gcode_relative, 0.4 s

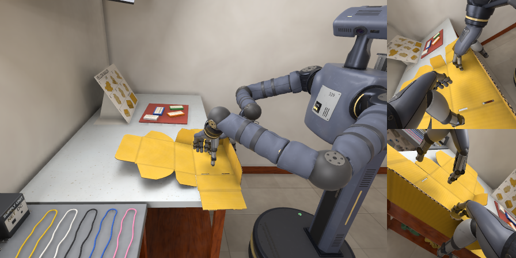R 500 -30 814, 4 0 -100, 100 4 4, 96, tips 15 -8 124, 21 101 125, 5 104 125, -13 101 122, -28 101 104. L 581 95 873, -1 3 -100, -24 97 3, 84, tips 15 3 124, 21 -96 125, 4 -96 126, -13 -96 121, -27 -95 107. Base. Camera 685 813 1326, -5 -90 -43, -100 4 4

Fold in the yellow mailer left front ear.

T1 G91 G1 X-2.9 Y-0.2 Z-5.4 A0.3 B2.2 C0.0 S80.8
T1 M100 (middle) -0.8 -2.8 -0.1
T2 G91 G1 X-10.5 Y43.7 Z14.5 A1.1 B0.3 C1.3 S83.2
